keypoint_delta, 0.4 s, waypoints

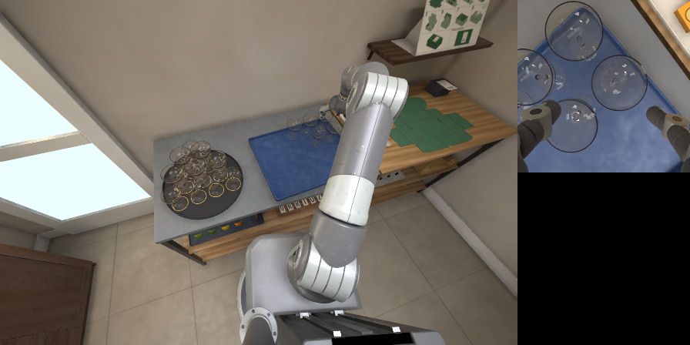R 403 682 780, 9 97 23, 92 1 -40, 100, tips 0 -62 176, 30 125 157, 0 61 178, -30 125 157. Camera 858, 0 84 55, 100 0 0

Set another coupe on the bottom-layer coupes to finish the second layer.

R534523517500501505507499499t500500500i500500500m500500500r500500500
